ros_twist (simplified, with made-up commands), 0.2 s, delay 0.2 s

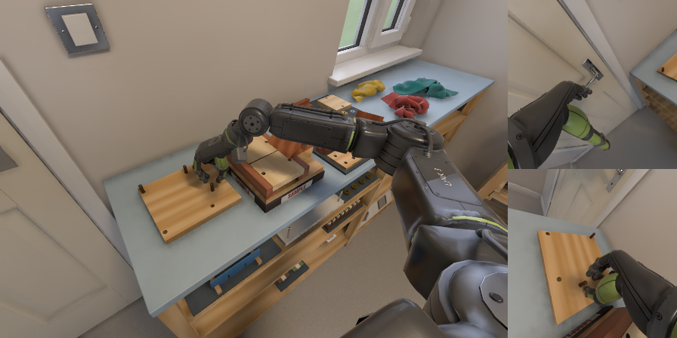R 536 -132 69, 4 5 -100, 56 82 7, 20, tips 15 30 124, 24 64 125, 6 64 125, -10 40 66, -21 39 60. L 480 328 318, 0 0 -100, -100 0 0, 96, tips 15 12 123, 21 -106 124, 4 -106 125, -13 -107 122, -28 -104 102. Base. Camera 97 -36 513, 65 -33 -69, -45 -89 0

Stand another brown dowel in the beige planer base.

right_twist: {linear: {x: -0.012, y: -0.178, z: 0.143}, angular: {x: 0.00, y: -0.01, z: -0.94}}
right_gripper: {position: 0.020}
right_thumb: {thumb_x: 0.000, thumb_y: 0.000, thumb_z: 0.000}
right_index: {index_x: 0.000, index_y: 0.000, index_z: 0.000}
right_middle: {middle_x: 0.000, middle_y: 0.000, middle_z: 0.000}
right_ring: {ring_x: 0.000, ring_y: 0.000, ring_z: 0.000}
right_little: {little_x: 0.000, little_y: 0.000, little_z: 0.000}
left_twist: {linear: {x: 0.000, y: 0.000, z: 0.000}, angular: {x: 0.00, y: 0.00, z: 0.00}}
left_gripper: {position: 0.096}
left_thumb: {thumb_x: 0.000, thumb_y: 0.000, thumb_z: 0.000}
left_index: {index_x: 0.000, index_y: 0.000, index_z: 0.000}
left_middle: {middle_x: 0.000, middle_y: 0.000, middle_z: 0.000}
left_ring: {ring_x: 0.000, ring_y: 0.000, ring_z: 0.000}
left_little: {little_x: 0.000, little_y: 0.000, little_z: 0.000}
cmd_vel: {linear: {x: 0.000, y: 0.000}, angular: {z: 0.00}}
